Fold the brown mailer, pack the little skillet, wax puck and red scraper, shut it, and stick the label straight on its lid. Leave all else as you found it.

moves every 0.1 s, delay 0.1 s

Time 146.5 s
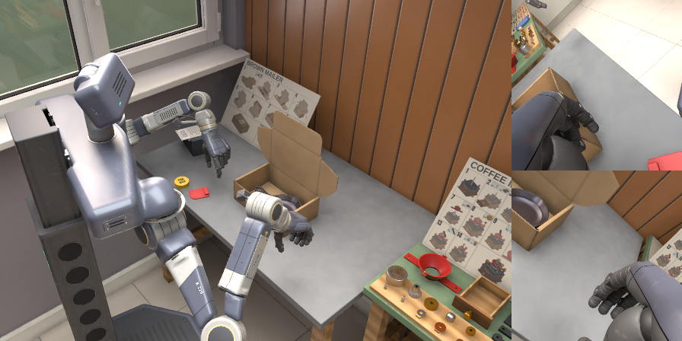C537 R527742491500600500570500571035t515522624i521571626m504572626r487572622l473575609e487738414 L468759595500600498453502588036t515488624i515418625m506457574r490460566l479461560e390740621

L484511502502517499500i500499500
L487517502502514499500t500501500
L492512501501508500500
hold
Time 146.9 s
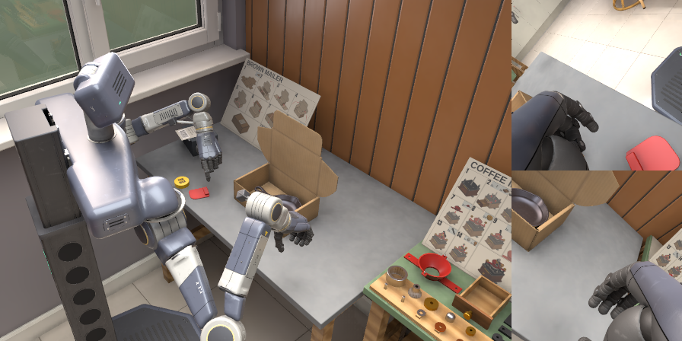C537 R527742491500600500570500571035t515522624i521571626m504572626r487572622l473575609e487738414 L462764596501600500475500597038t515490624i515417625m506457574r490460566l479461560e388741620

hold
L499499500
L499502500500499500500
L498516501500496501500
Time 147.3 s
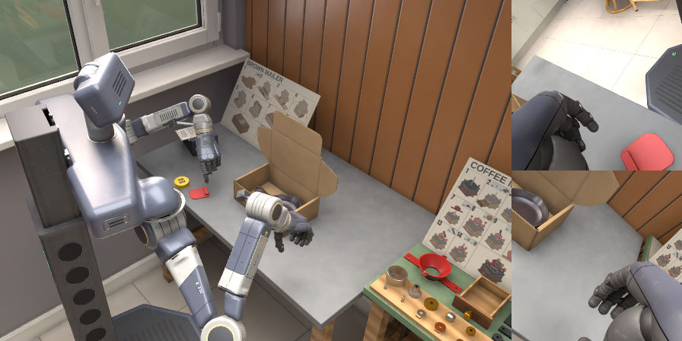C537 R527742491500600500570500571035t515522624i521571626m504572626r487572622l473575609e487738414 L461765596501600500475500597038t515490624i515417625m506457574r490460566l479461560e388741620

L497531501500494501500
L498534501500495500500e489515488
L498530500
L499523500500499500500
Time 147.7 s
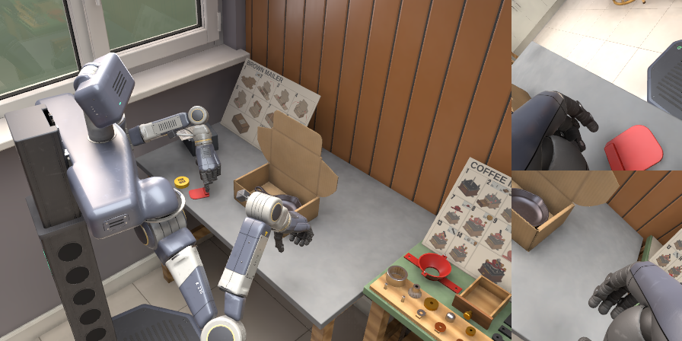C537 R527742491500600500570500571035t515522624i521571626m504572626r487572622l473575609e487738414 L461779596500600500469500595038t515490624i515417625m506457574r490460566l479461560e384748614

L500515500
L499507500
hold
hold
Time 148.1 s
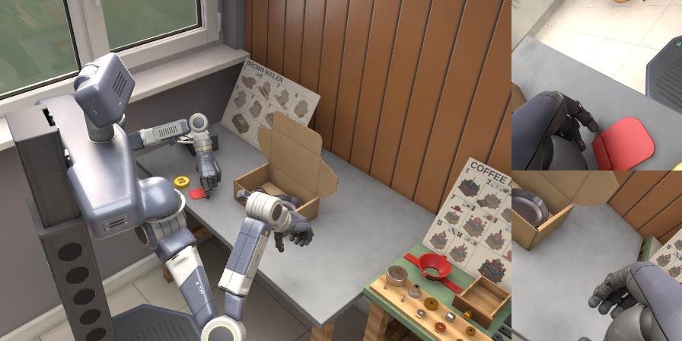C537 R527742491500600500570500571035t515522624i521571626m504572626r487572622l473575609e487738414 L461783597499600500469500595038t515490624i515417625m506457574r490460566l479461560e383750613

hold
Lt500495500i500505500
hold
Li500505500
Lt500496500i500505500
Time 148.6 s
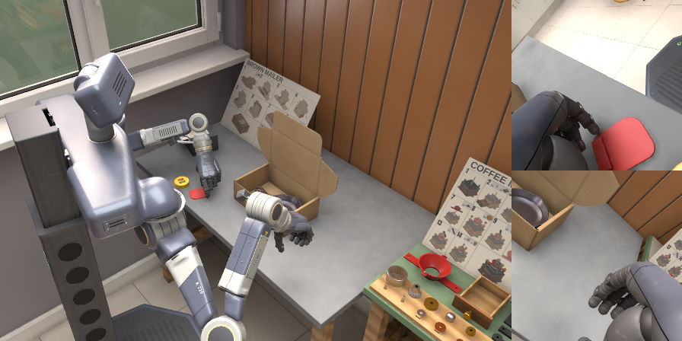C537 R527742491500600500570500571035t515522624i521571626m504572626r487572621l473575609e487738414 L461783597499600500469500595031t515486624i515422625m506457574r490460566l479461560e383750613

Li500505500
Lt500496500i500505500
Lt500496500i500505500
Lt500496500i500505500
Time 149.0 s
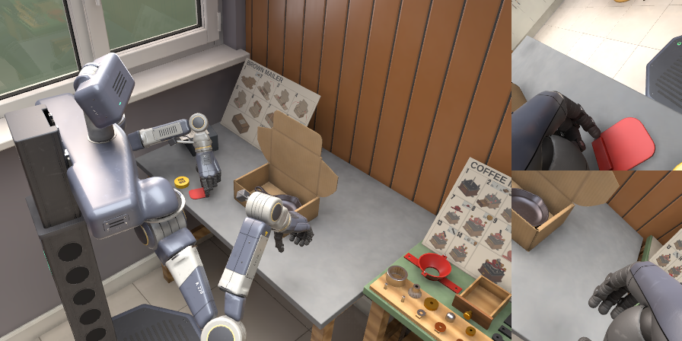C537 R527742491500600500570500571035t515522624i521571626m504572626r487572621l473575609e487738414 L461783596499600500469500595024t515482625i515428625m506457574r490460566l479461560e383750613

Lt500495500i500505500
Lt500497500i500503500
Lt501491498i501509498m500500498r500500498l500499499
Lt501485497i502516496m500500497r500500497l501500497
Lt501483496i502518495m500500497r500500497l501500497
Lt501482496i502519495m500500497r500500497l501500497
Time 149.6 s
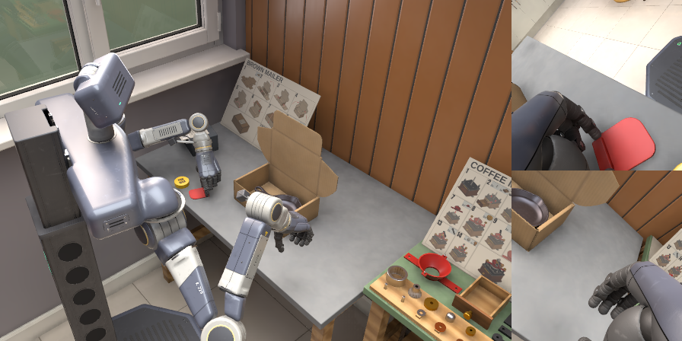C537 R527742491500600500570500571035t515522624i521571626m504572626r487572621l473575609e487738414 L461783596499600500469500595022t515480624i515429626m507457572r490460564l479461558e383750613

Lm500500497r500500497l500500497
Li503519495m500500497r500500497
Lm500500497r500500497l500500498
L499492500
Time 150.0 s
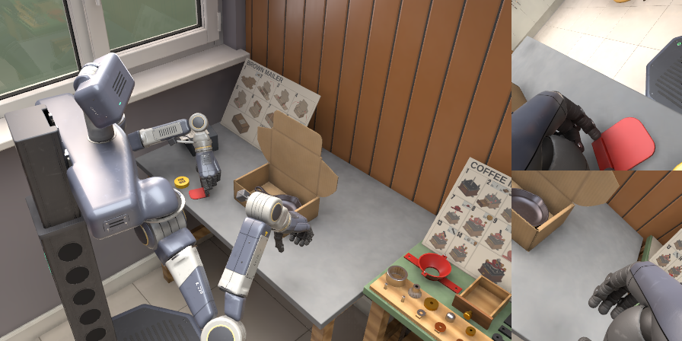C537 R527742491500600500570500571035t515522624i521571626m504572626r487572622l473575609e487738414 L461783596500600500469500595022t515480624i515429626m507457568r490460560l479461554e383750613

L499479500m500500497r500499497l500499498
L499467499500498500500
L499462499500494500500e501486511
L500463499500490500500m500499498r499499499l500499499e499487510
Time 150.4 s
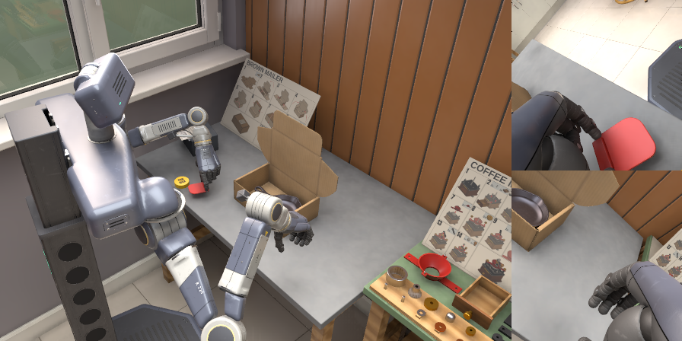C537 R527742491500600500570500571035t515522624i521571626m504572626r487572622l473575609e487738414 L461773596500600500466500594022t515480624i515429626m507457565r490459557l479460552e384745617

L500468499500485500500e497491506
L503475498500483500500
L509482497500482500500m500499499r500498499l500499499
L514487495500482500500
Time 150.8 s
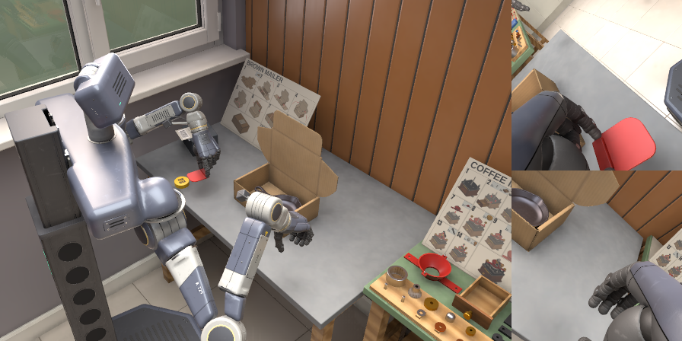C537 R527742491500600500570500571035t515522624i521571626m504572626r487572621l473575609e487738414 L462760596499600500445500584022t515480624i515429626m507456563r490458556l478459551e383742618

L517491494500483499500
L519494493500483499500
L520495492500482500500
L522497491500482500500
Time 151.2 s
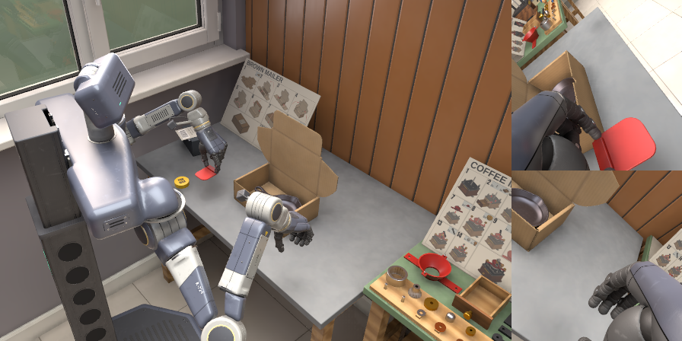C537 R527742491500600500570500571035t515522624i521571626m504572626r487572621l473575609e487738414 L470756593499600500425500566023t515480624i515429626m507455562r490457556l478458551e387742619

L523498491500483499500e513496503
L523499491500483499500
L524499491500482500500
L525499491501482500500
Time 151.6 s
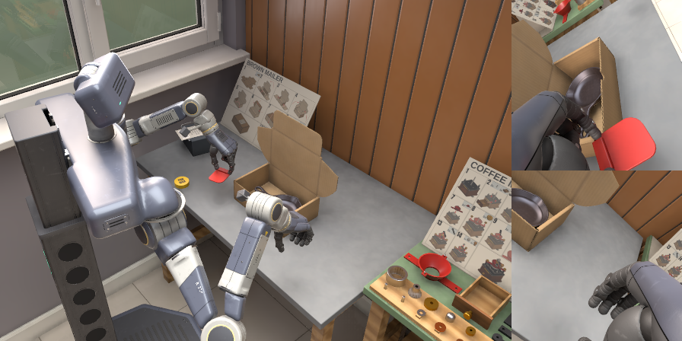C537 R527742491500600500570500571035t515522624i521571626m504572626r487572622l473575609e487738414 L481755589500600499410500543023t515480624i515429626m507455562r490457556l478458551e395741621

L525500491501482500500
L524500491500482499500
L524499491500482499500
L524499491500482499500
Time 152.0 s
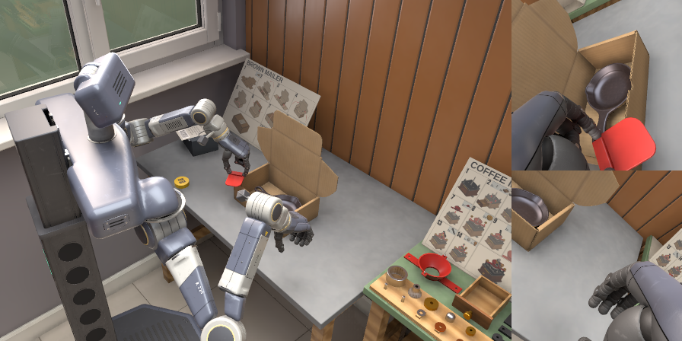C537 R527742491500600500570500571035t515522624i521571626m504572626r487572622l473575609e487738414 L493755585500600500401500516023t515480624i515429626m507455562r490457556l478458551e406739621

L524499491500483499500e529492498
L524499491500483500500
L525499491500482500500
L525499491500482499500
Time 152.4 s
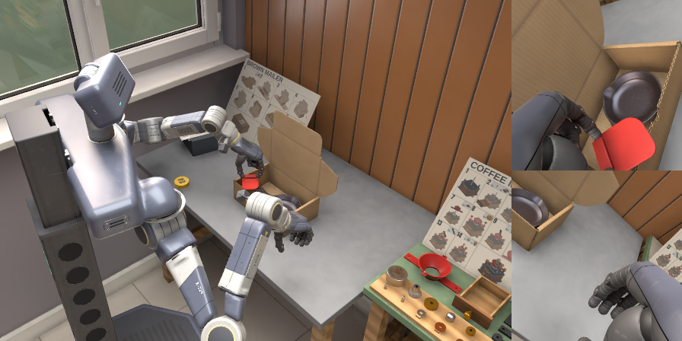C537 R527742491500600500570500571035t515522624i521571626m504572626r487572622l473575609e487738414 L504755582499600500401499489023t515480624i515429626m507455562r490457556l478458551e421736618

L524500491501482499500
L524499491501482500500
L524499491500482500500
L524499491500483499500
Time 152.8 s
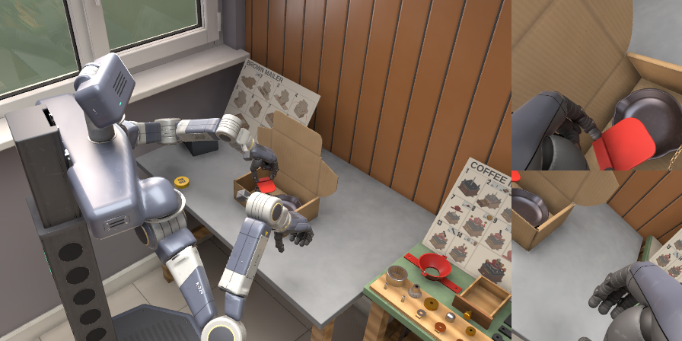C537 R527742491500600500570500571035t515522624i521571626m504572626r487572622l473575609e487738414 L516755577499600500407499462023t515480624i515429626m507455562r490457556l478458551e435733612

L524499491500483499500e530489481
L518499493500486499500e523490485
L508499497
hold
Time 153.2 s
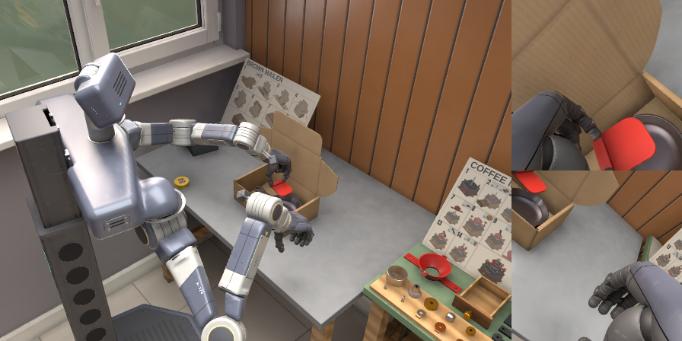C537 R527742490500600500570500571035t515522624i521571626m504572626r487572622l473575609e487738414 L525755574500600500418500442023t515480624i515429626m507455562r490457556l478458551e445729606

hold
hold
hold
L501514500500499500500
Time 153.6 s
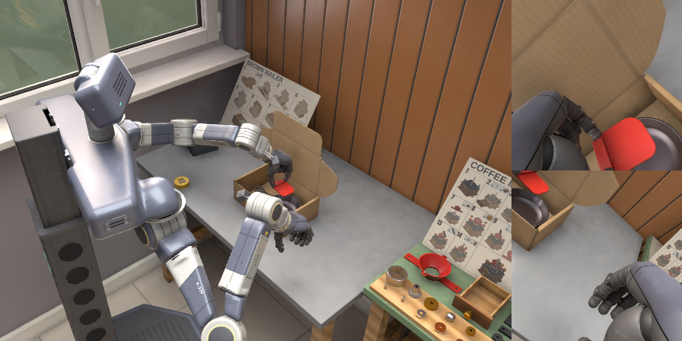C537 R527742491500600500570500571035t515522624i521571626m504572626r487572622l473575609e487738414 L525755574501600500418500442023t515480624i515429626m507455562r490457556l478458551e445729606

L502529501
L501535501
L500534501
L499532500e493512498
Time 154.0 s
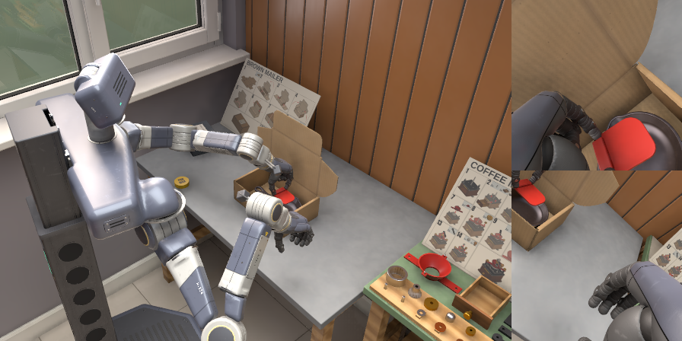C537 R527742490500600500570500571035t515522624i521571626m504572626r487572622l473575609e487738414 L526768574500600500419500442023t515480624i515429626m507455562r490457556l478458551e442736604

L498529500t499483497i502520495
L498522500
L499515500t500487498i502515497
L499507501t500495499i501505499
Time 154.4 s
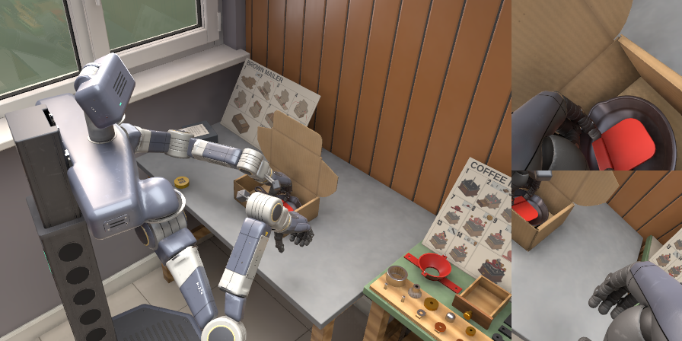C537 R527742490500600500570500571035t515522624i521571626m504572626r487572621l473575609e487738414 L526779574500600500419500442023t514480625i514429626m507455562r490457556l478458551e439740603

Lt501501500i501499500
L499499500t501502500i500497500
Lt501503500i500496500
Lt500504500i500496500
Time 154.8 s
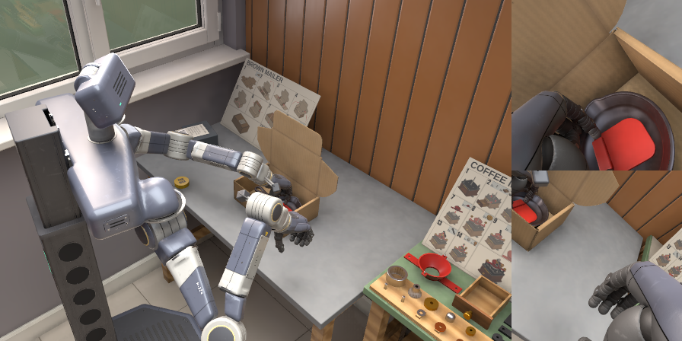C537 R527742490500600500570500571035t515522624i521571626m504572626r487572621l473575609e487738414 L526781574500600500419500442026t515481625i515427626m507455562r490457556l478458551e439741603

Li500495500m500501505r500502504l501502504
Lm500502507r500501503l500501503
Lm500501508r500502507l501502506
Lm500500506r500501504l500501503
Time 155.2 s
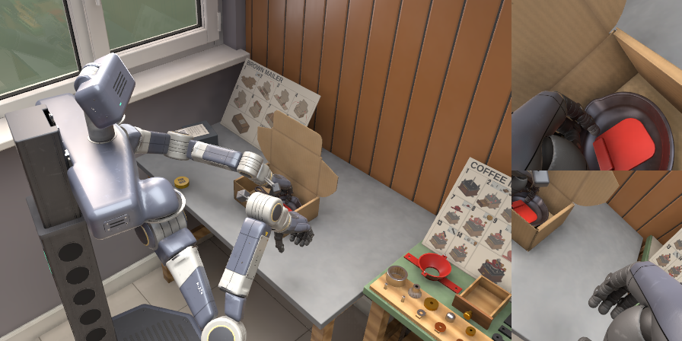C537 R527742490500600500570500571035t515522624i521571626m504572626r487572621l473575609e487738414 L526781574500600500419500442031t515485625i515421626m507457568r490458559l478460554e439741603

Lm500500504r500500504l500500503
Lm500500503r500500502l500500502
Lr500500502
Lr500500502
Lr500500502l501500501
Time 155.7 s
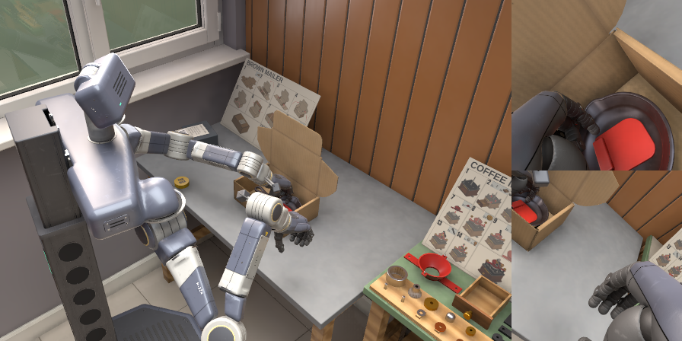C537 R527742490500600500570500571035t515522624i521571626m504572626r487572622l473575609e487738414 L526781574500600500419500442031t515485625i515421626m507457574r490459565l478461558e439741603

L499495500r500501501l501500501
L498476500
L497455499e511480505
L495447499e512475507
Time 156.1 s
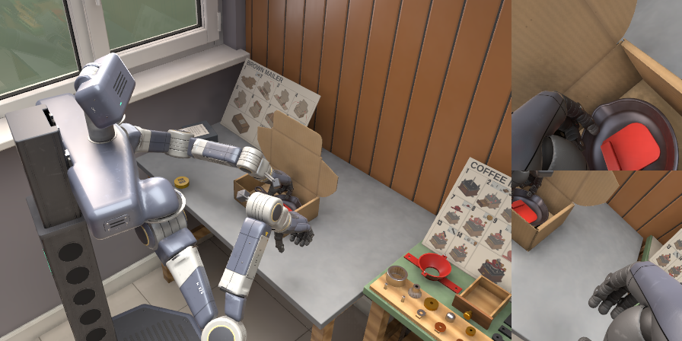C537 R527742491500600500570500571035t515522624i521571626m504572626r487572622l473575609e487738414 L526770574501600500419500442031t515485625i515421626m507457574r490460566l479461559e441736604

L490448502500501500500e507477508
L477460511500503501500
L464472520500505501500
L456483525500506500500
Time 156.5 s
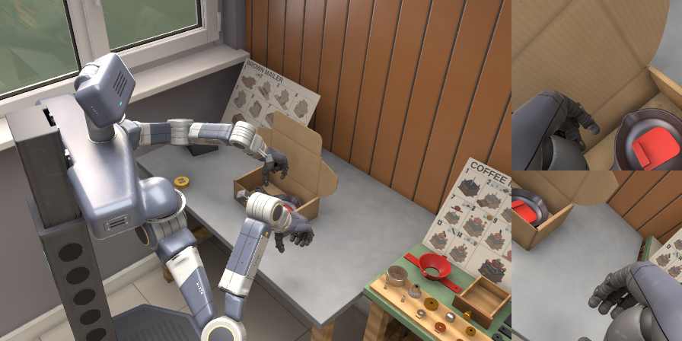C537 R527742490500600500570500571035t515522624i521571626m504572626r487572622l473575609e487738414 L517752578500600500416500445031t515485625i515421626m507457574r490460566l479461559e438731611

L453490527500506500500e457509524
L452493528500506501500e453508522
L452494527500507501500e450508518
L453493527500507501500
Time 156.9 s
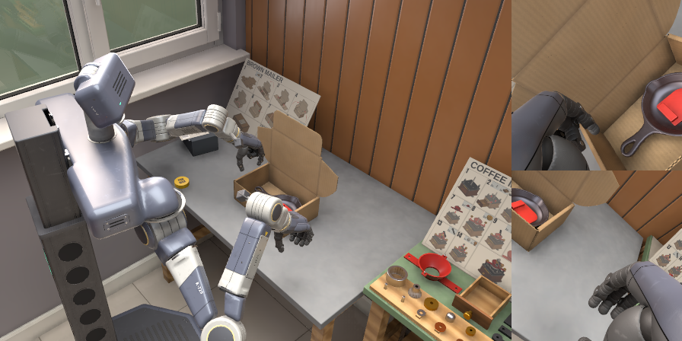C537 R527742491500600500570500571035t515522624i521571626m504572626r487572621l473575609e487738414 L496748590501600501411501454031t515485625i515421626m507457574r490460566l479461559e417734620

L453493528500507501500
L452493528500506501500
L452493527499506501500e446509498
L453493527499507500500e447507493
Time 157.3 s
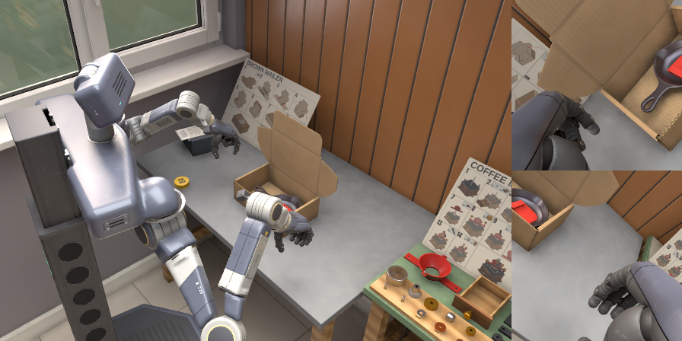C537 R527742491500600500570500571035t515522624i521571626m504572626r487572622l473575609e487738414 L475745603500600500407500463031t515485625i515421626m507457574r490460566l479461559e393739622

L453493527500507500500e450508488
L453493526500506501500e455507485
L457493524500506501500e462506485
L474495515
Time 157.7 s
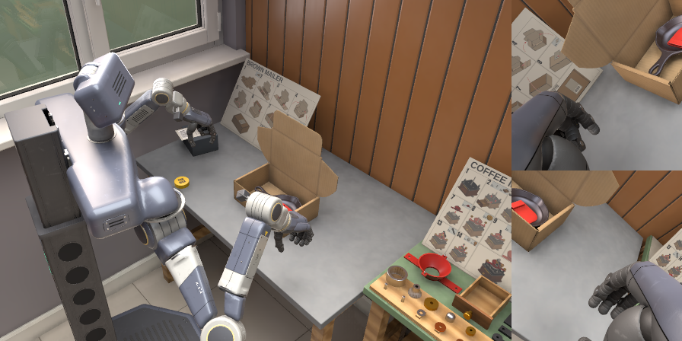C537 R527742491500600500570500571035t515522624i521571626m504572626r487572622l473575609e487738414 L455742614500600501404500472031t515485625i515421626m507457574r490460566l479461559e373743615

L491498505
hold
L500500500500500500500
hold
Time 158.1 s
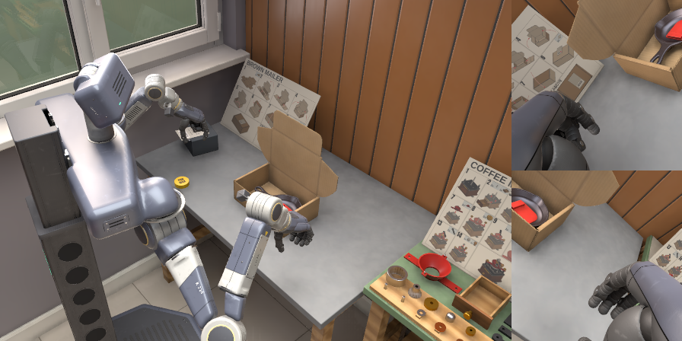C537 R527742491500600500570500571035t515522624i521571626m504572626r487572621l473575609e487738414 L453741616500600500404500473031t515485625i515421626m507457574r490460566l479461559e371743614

hold
B500499501
B500491511
B501477528
